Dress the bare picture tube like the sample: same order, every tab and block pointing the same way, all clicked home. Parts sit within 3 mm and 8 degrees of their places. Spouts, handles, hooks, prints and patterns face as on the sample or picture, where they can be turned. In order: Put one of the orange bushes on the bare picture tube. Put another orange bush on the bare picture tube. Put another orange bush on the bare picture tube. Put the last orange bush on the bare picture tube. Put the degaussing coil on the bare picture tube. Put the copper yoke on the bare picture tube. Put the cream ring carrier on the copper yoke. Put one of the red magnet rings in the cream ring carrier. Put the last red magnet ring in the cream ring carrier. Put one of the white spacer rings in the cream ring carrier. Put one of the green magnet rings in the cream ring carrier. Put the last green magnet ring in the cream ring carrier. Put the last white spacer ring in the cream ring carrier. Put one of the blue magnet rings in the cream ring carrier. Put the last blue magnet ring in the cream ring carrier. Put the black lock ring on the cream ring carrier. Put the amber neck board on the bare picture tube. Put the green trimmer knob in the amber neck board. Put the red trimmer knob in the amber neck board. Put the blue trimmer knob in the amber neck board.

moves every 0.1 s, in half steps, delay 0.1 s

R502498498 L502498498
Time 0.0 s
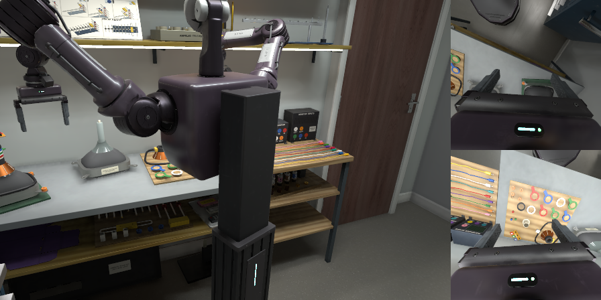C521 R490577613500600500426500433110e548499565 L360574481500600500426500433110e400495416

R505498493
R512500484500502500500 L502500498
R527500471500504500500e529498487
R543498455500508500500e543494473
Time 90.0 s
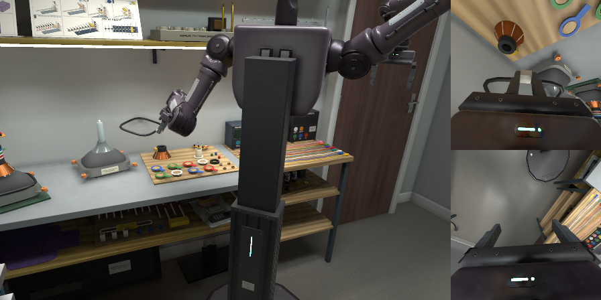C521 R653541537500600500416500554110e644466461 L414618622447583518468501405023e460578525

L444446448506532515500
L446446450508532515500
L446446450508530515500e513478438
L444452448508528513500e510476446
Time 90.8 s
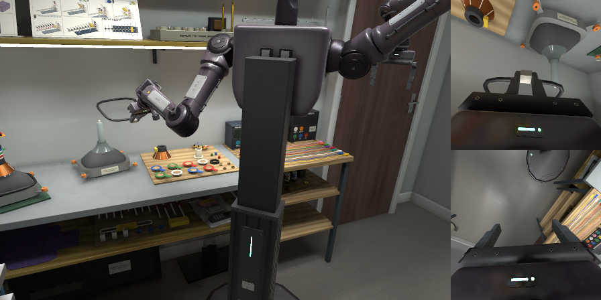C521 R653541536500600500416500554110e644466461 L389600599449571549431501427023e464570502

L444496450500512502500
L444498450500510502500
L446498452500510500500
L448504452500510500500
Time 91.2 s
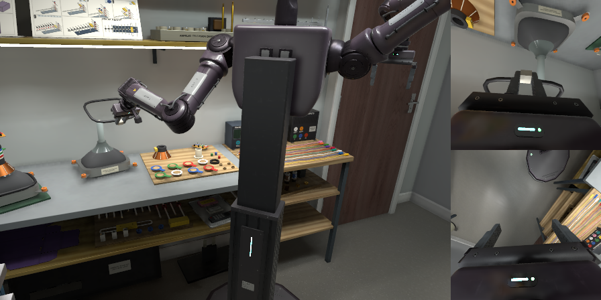C521 R653541536500600500416500554110e644466461 L377600588454571553425500434023e461565498

L448512454498510498500
L459532463493508495500
L473552475489506491500
L486568486485502490500
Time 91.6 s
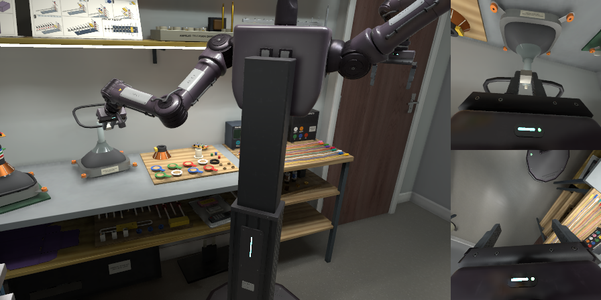C521 R653541536500600501416500554110e644466461 L368607580461575553420501439023e454560499

L496574496482500488500
L502576500482500488500
L502576500482500488500
L502574500484500488500
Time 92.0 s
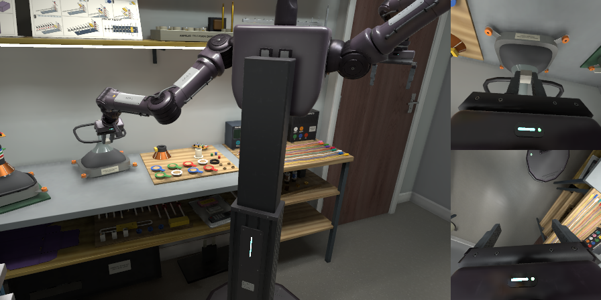C521 R653541536500600500416500554110e644466461 L367625580469585542420500440023e448560506

L502572500484500488500
L502572498485500490500
L502564498485500490500
L502546498489498493500
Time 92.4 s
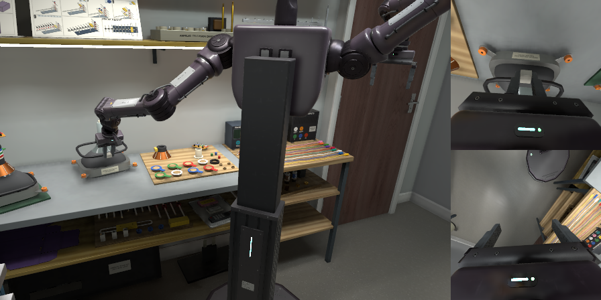C521 R653541536500600500416500554110e644466461 L367641580477592531420501440023e442560516

L502526500494500497500
L504512498
L502500498500500500500
hold
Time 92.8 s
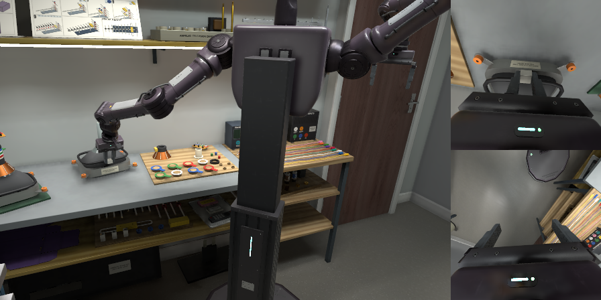C521 R653541537500600500416500554110e644466461 L367645580479594528420500439023e441560519

hold
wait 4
L502496500
hold
L504496500
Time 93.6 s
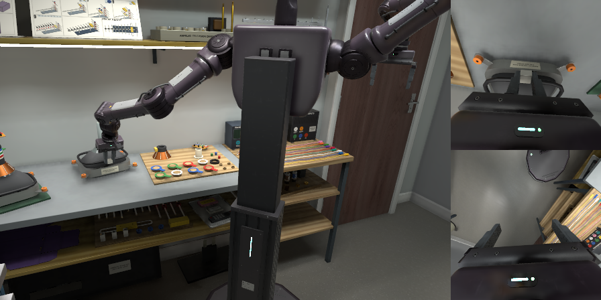C521 R653541536500600500416500554110e644466461 L367645580479594528420500439023e441560520

hold
hold
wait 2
L500498498
hold
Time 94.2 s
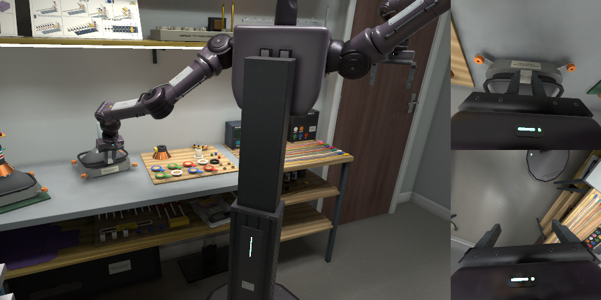C521 R653541536500600500416500554110e644466461 L367645580479594528420500439023e441560519

hold
hold
L502504498502502500500
L502512498
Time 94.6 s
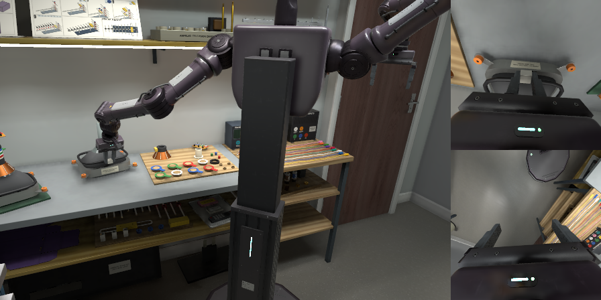C521 R653541537500600500416500554110e644466461 L367646580479594528420500440023e441560520

L502516498
L502516498500500502500
L500512500
L502510498
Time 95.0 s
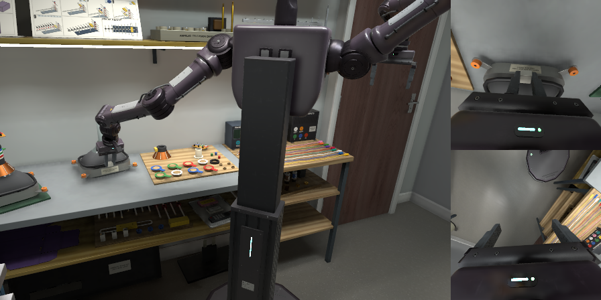C521 R653541537500600500416500554110e644466461 L367650580479594528420500440023e441561521

L502504498
hold
hold
L500498500500500500513
hold
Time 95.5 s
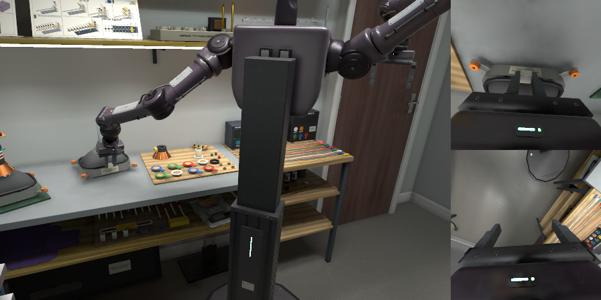C521 R653541536500600500416500554110e644466461 L367650579479594528420500440023e441561522

hold
hold
hold
L502498498
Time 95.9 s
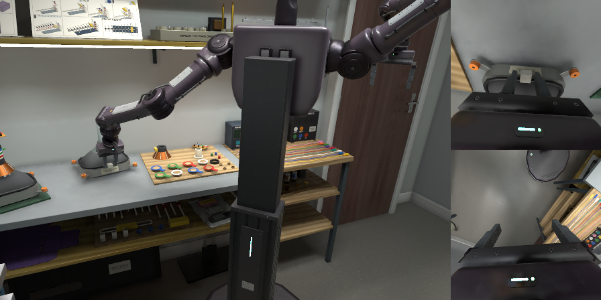C521 R653541536500600500416500554110e644466461 L367650580479594528420500440036e441561522

hold
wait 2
L502488500
L502476498
L510462497
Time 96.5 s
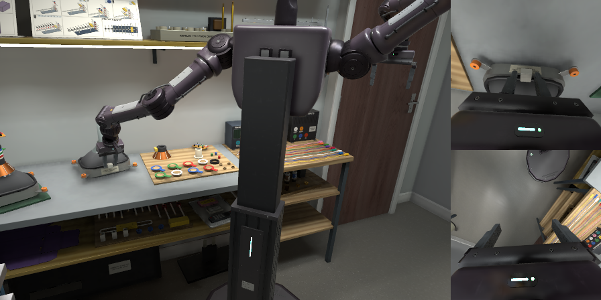C521 R653541537500600500416500554110e644466461 L367648580479594528420500440036e441560520

L522452495502502502540
L544456495506504503540
L566464496509504505540
L580472511511506507540
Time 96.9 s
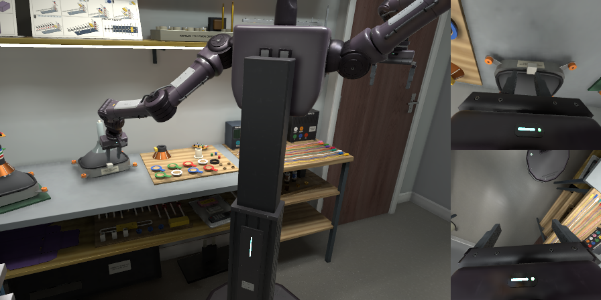C521 R653541536500600500416500554110e644466461 L376639579477592532419500442039e448561509

L582478533513506509540
L574488562513506509531
L560496583513508509500
L548500595513508509500
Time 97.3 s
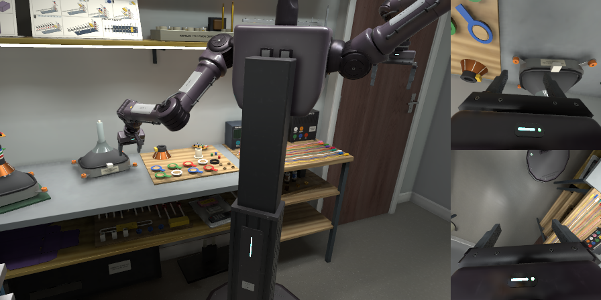C521 R654541536500600500416500554110e644466461 L392636592473587542416500446076e458567504

L544502600513508507500
L542500600513506507500
L544500598513506509500
L544500598515508508500
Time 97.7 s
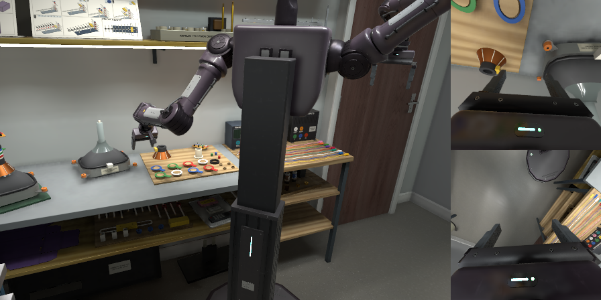C521 R653541537500600500416500554110e644466461 L402636614471581551413500450084e460573512

L544500598515508506500
L541500594513506507500
L538502584511506507500
L532512569511504505500
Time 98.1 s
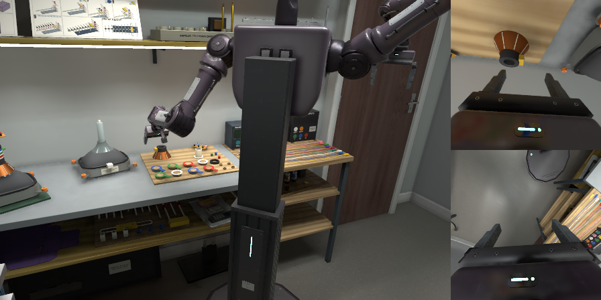C521 R653541537500600500416500554110e644466461 L411637635470574560411500455084e460577521

L524520552508504503500
L513522529
L505518509502500502500
L502510500
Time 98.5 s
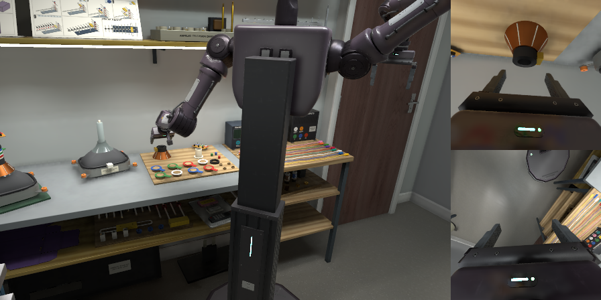C521 R653541537500600500416500554110e644466461 L414642643469571563410500457084e461579527

L500502498
hold
hold
hold
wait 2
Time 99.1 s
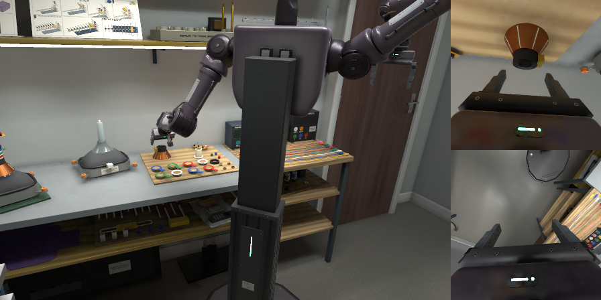C521 R653541537500600500416500554110e644466461 L414642643469571563410500456084e461579527

hold
L498500496
hold
L500498498
hold
L500500498
L500506496
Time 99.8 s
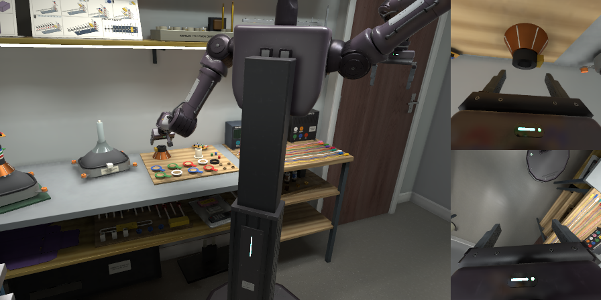C521 R653541537500600500416500554110e644466461 L414642643469571563410500456084e461579527

L500512496
L499524494500502500500
L499532494
L500526496
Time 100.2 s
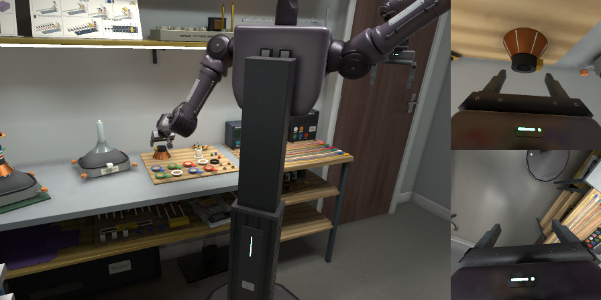C521 R653541537500600500416500554110e644466461 L414647642470571564410500457084e462580528

L500516498
L500508498
L500502498
hold
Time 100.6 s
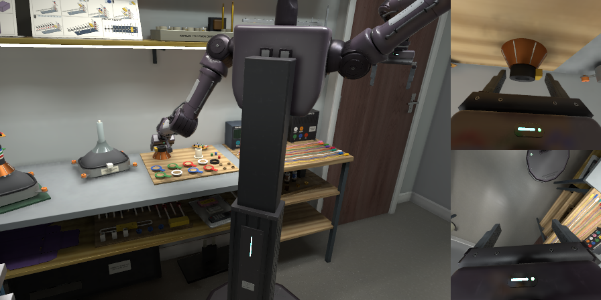C521 R653541537500600500416500554110e644466461 L414650642470571564410500457084e462580529

L500498498502500500460
L500498498502500500460
L500498498500500500460
hold
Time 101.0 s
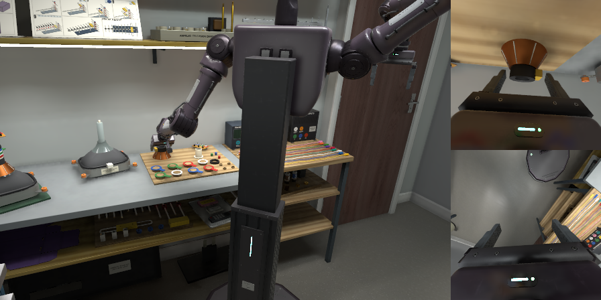C521 R653541537500600500416500554110e644466461 L414650642470570564410500457084e462580529

hold
L500498498500500500460
L500500498500500500460
L500500498500500500490
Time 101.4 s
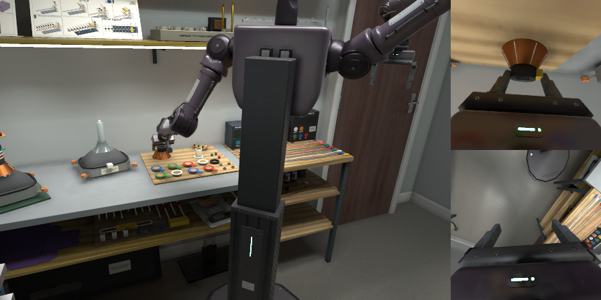C521 R653541537500600500416500554110e644466461 L414650642470571564410500457066e462580529

L500500498500500500490
L500500498500500500490
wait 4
L500490498
L500476498
L496452500502498500500
L494438497502496500500
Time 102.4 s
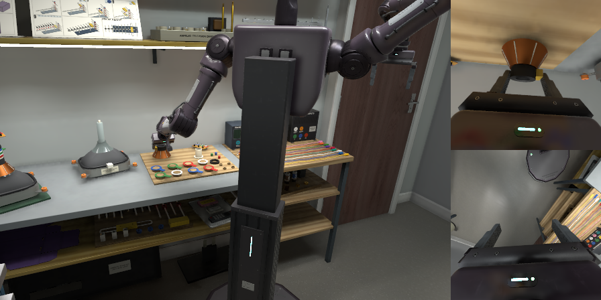C521 R653541537500600500416500554110e644466461 L413645642470571564410500457066e462580527

L487440489500488500500
L478448484500480500500e499496488
L467450480502474500500
L459448477502468500500
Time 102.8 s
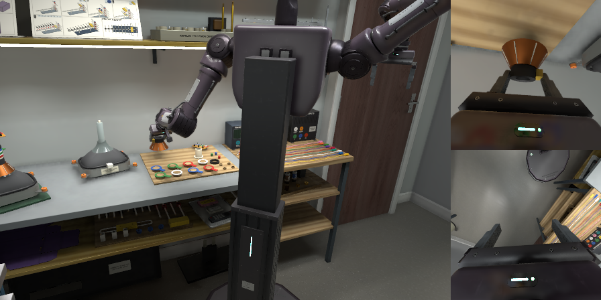C521 R653541537500600500416500554110e644466461 L409634639461571559417500445066e462579524

L457448475500464500500
L457446475500464502500
L457444473500464502500
L455442473500464500500
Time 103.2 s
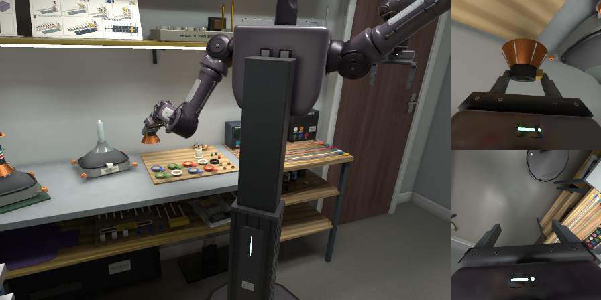C521 R653541537500600500416500554110e644466461 L399622634446571546435500424066e462579525

L457444473502464500500
L458446473502464500500
L458444473500464502500
L458444473500462502500
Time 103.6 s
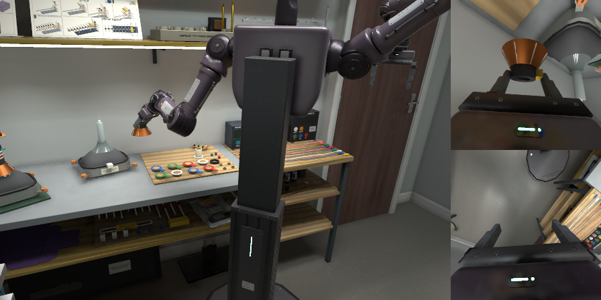C521 R653541537500600500416500554110e644466461 L389610628436571529459500409066e459578529

L458446471500464500500
L458444471500464500500
L460442470500464502500
L460444470500464502500
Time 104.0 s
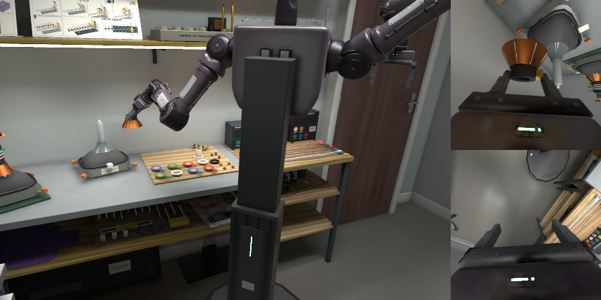C521 R653541537500600500416500554110e644466461 L380599622430571510486500401066e450573534

L462446470500464500500
L464446472500464500500
L464452472500466502500
L464460470500470502500
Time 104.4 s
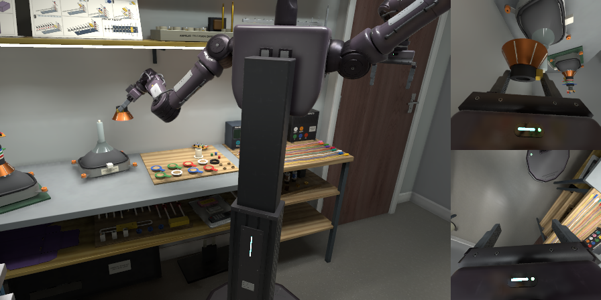C521 R653541537500600500416500554110e644466461 L371588616430571490514500401066e442566540

L464472466500470500500
L463480462500470500500
L463488462500472502500
L465494462500474502500
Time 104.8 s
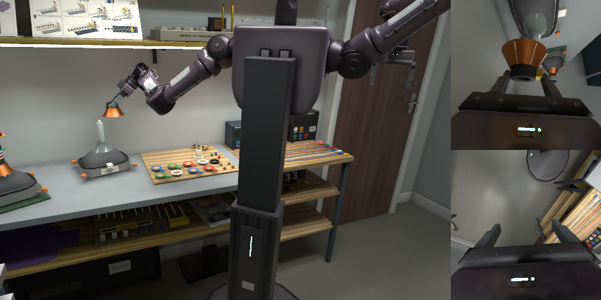C521 R653541537500600500416500554110e644466461 L363584609434571474536500407066e438561543

L465498462500474502500
L467498462500476500500
L470498465500478500500
L474498471500480502500
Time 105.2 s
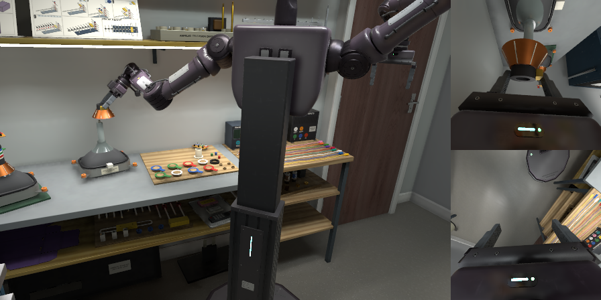C521 R653541537500600500416500554110e644466461 L355584601440571462553500415066e435557547

L484504480500486502500
L493508489500494500500
L497504494500498500500
L502498496
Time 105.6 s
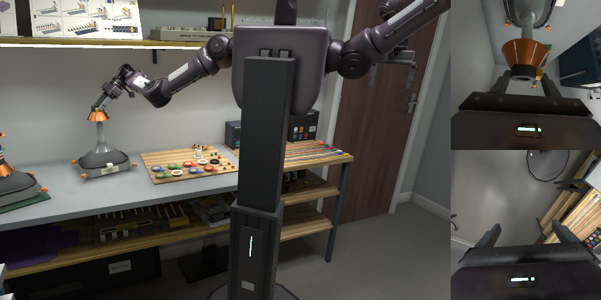C521 R653541537500600500416500554110e644466461 L352586598443570458559500419066e435556549

hold
hold
hold
hold
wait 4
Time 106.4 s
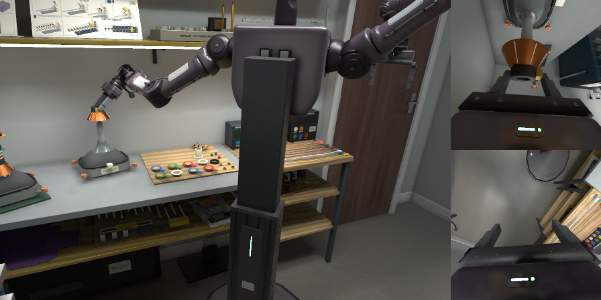C521 R653541537500600500416500554110e644466461 L352586598443570458559500419066e435556548

L504496496
hold
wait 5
L502504498500498500500
L502516496
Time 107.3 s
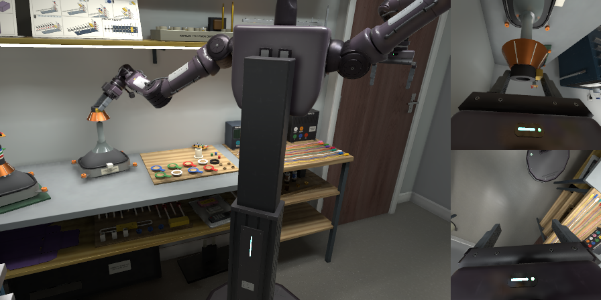C521 R653541537500600500416500554110e644466461 L352586598443570458559500419066e435556549

L502534496500498502500
L502546496
L502540498502500500500
L502530498
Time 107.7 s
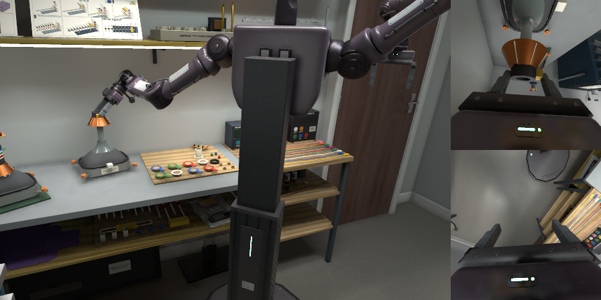C521 R653541537500600500416500554110e644466461 L352595598443570457560500420066e437559550

L504524498
L504524496
L502536496
L502552498
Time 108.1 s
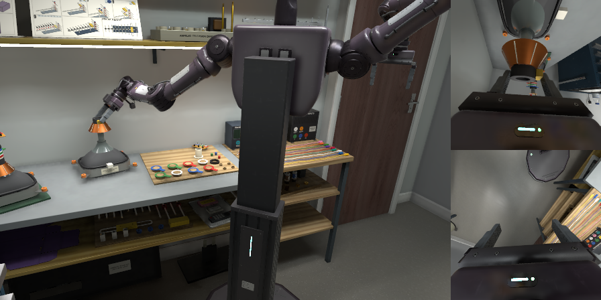C521 R653541537500600500416500554110e644466461 L352602598443571458560500420066e439561551

L502564498
L500566498
L502560498
L502548496
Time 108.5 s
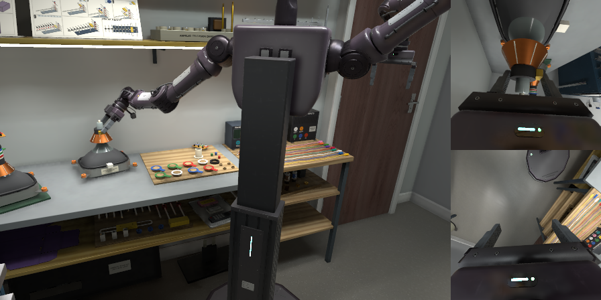C521 R653541537500600500416500554110e644466461 L352617598443571458560500420066e442564555

L502530496
L502516498
hold
hold
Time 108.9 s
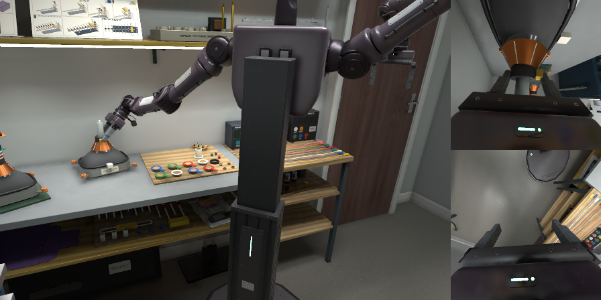C521 R653541537500600500416500554110e644466461 L352624598443571458560500420066e443564557

hold
hold
L500498496500500500513
hold
hold
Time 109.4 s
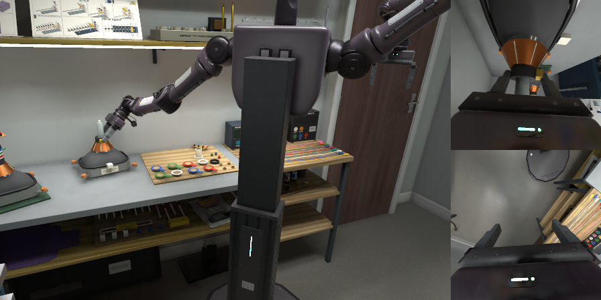C521 R653541537500600500416500554110e644466461 L352624598444571458560500420066e443564557

hold
hold
L502498498
hold
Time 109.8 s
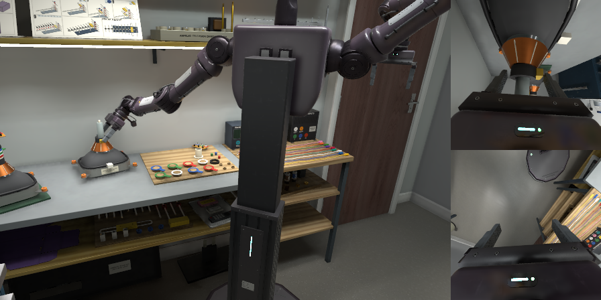C521 R653541537500600500416500554110e644466461 L352623598443571458560500420079e443564557

hold
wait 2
L502488496
L504474498
L511454505
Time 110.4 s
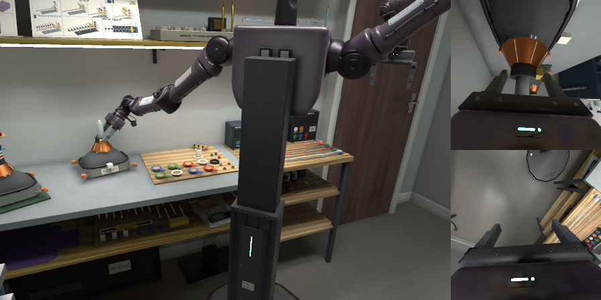C521 R653541537500600500416500554110e644466461 L352622598443571458560500420079e442564556

L520436512
L528420519
L537412524
L537420526500502500500
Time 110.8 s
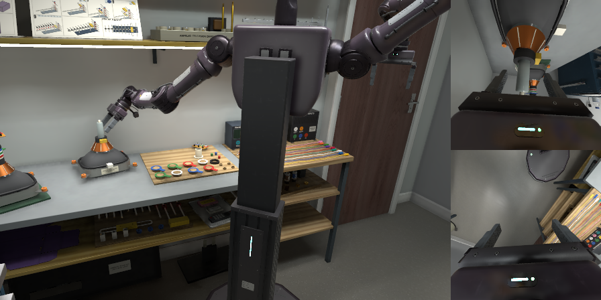C521 R653541537500600500416500554110e644466461 L357607602443571458560500420079e439562552

L536438530500506500474
L537464544502514498500
L547488555502522496500
L561506555502530496500
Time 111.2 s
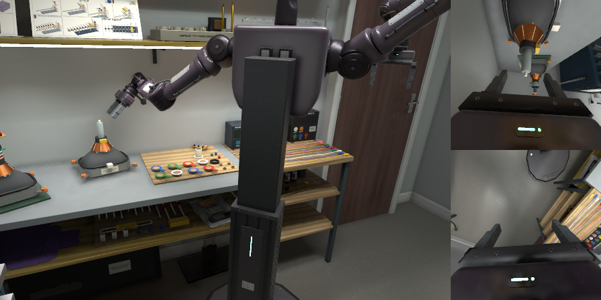C521 R653541537500600500416500554110e644466461 L366596611441572463553500415078e439561552

L573518552503536494500
L583528540503538494500
L590534530503536494500
L592540525501536494500
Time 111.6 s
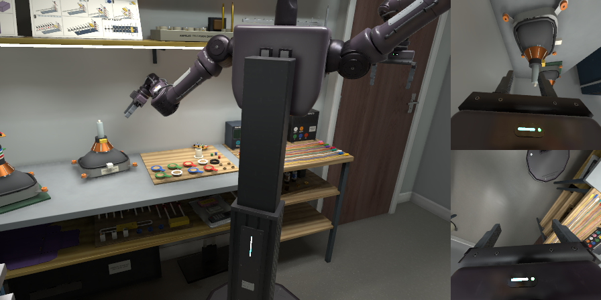C521 R653541537500600500416500554110e644466461 L382601622436575482528500404053e444568546

L592542525501536494500
L594542525501536492500
L594542525501536492500
L593542523499538494500
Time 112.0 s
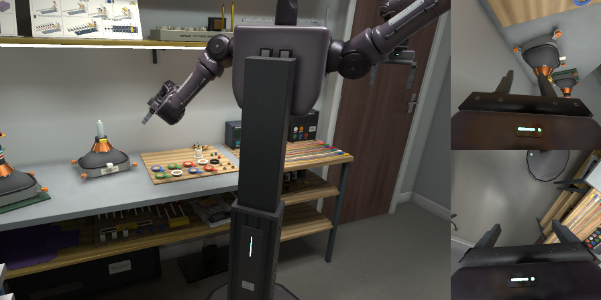C521 R653541537500600500416500554110e644466461 L403610628438578500500500400053e451574540

L595542523499538494500
L595542523499536492500
L595540523499536492500e524514483
L596540525499536492500
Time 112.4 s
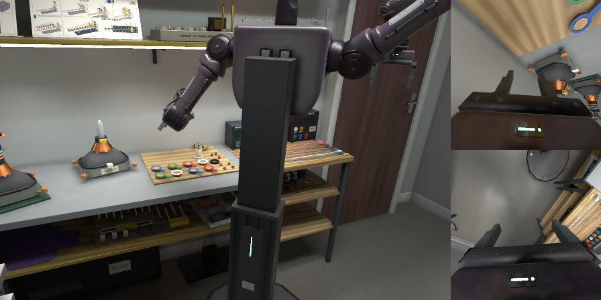C521 R653541537500600500416500554110e644466461 L424620634444581516472500404053e456577535

L595544523497536492500
L595542523497538494500
L595542523497538494500
L591540521497534494500
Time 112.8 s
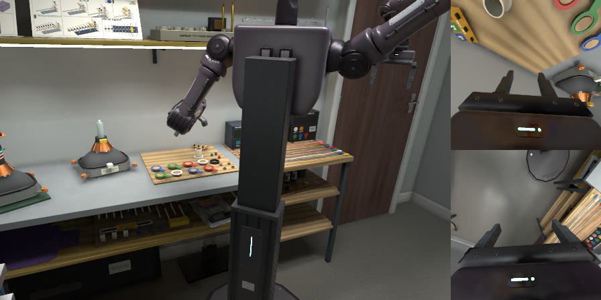C521 R653541537500600500416500554110e644466461 L446630640454584529446500416053e460580535

L583538518497532494500
L568540514497526494500
L554544510498520496500
L531536504498512498500
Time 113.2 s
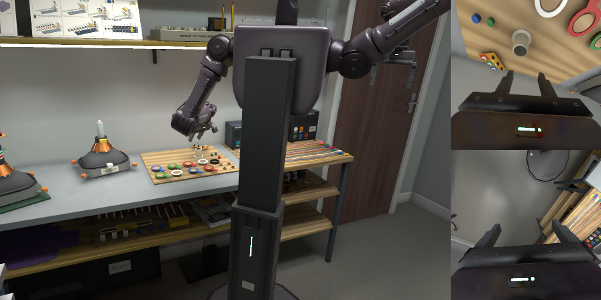C521 R654541537500600500416500554110e644466461 L463639644465586536429500430053e463582537

L510526501
L500514498500502500500
L498502498
hold
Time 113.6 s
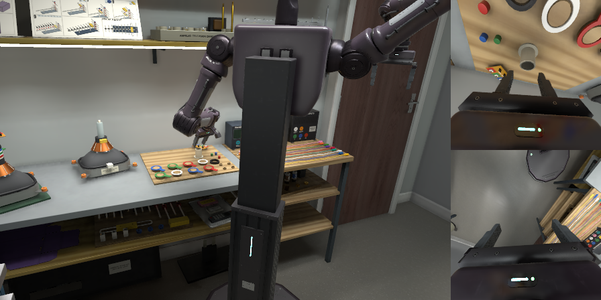C521 R653541537500600500416500554110e644466461 L466644645466587537426500433053e464582538

hold
hold
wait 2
L496500500
hold
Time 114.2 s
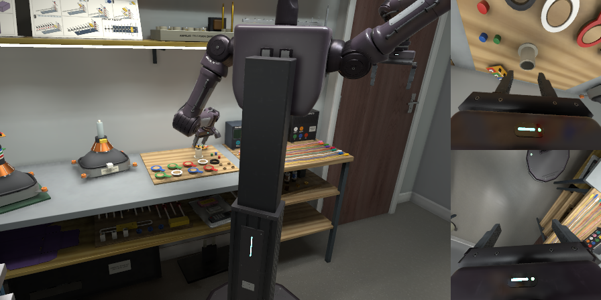C521 R653541537500600500416500554110e644466461 L466644645466587537426500433053e464582538

hold
hold
L500510496
L497520494
